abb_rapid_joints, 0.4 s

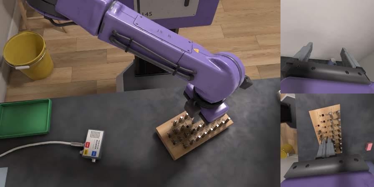R joints 129 4 60 86 108 85 -76, 468 41 89, 0 0 -100, 91 43 0, 5. L joints 138 79 77 116 -89 -42 -119, 561 274 416, 93 -37 -7, -33 -88 34, 94. Torso joints 597. Camera 672 -108 663, -45 1 -89, 8 100 -4
T_ROB_R: MoveAbsJ [128.6,4.0,59.7,86.0,108.0,85.3,-75.8], vmax, fine, tool0;
T_ROB_R: g_MoveTo 4.8;
T_ROB_L: MoveAbsJ [138.1,79.1,77.2,115.6,-89.1,-41.7,-118.8], vmax, fine, tool0;
T_ROB_L: g_MoveTo 94.0;
Set_torso [597.5];

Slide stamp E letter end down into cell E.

T_ROB_R: MoveAbsJ [127.8,3.8,59.5,86.2,107.7,84.3,-75.0], vmax, fine, tool0;
T_ROB_R: g_MoveTo 0.0;
